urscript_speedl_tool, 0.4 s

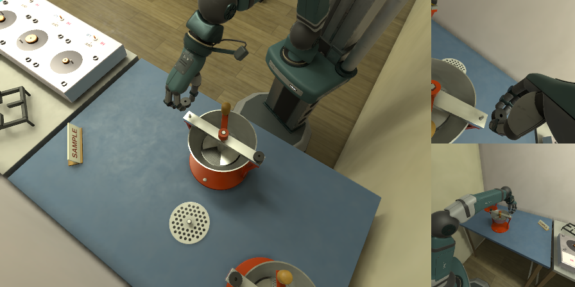R -59 509 356, 0 100 0, -73 0 -68, 19, tips 15 29 124, 21 62 125, 4 63 125. Camera 741, 3 90 43, 100 -3 0

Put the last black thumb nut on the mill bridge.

speedl(in_tool([0.018, 0.001, 0.050, 0.00, 0.02, -0.04]), a=5)
rq_move(245)
set_thumb([0.000, 0.000, 0.000])
set_index([0.000, 0.000, 0.000])
set_middle([0.000, 0.000, 0.000])
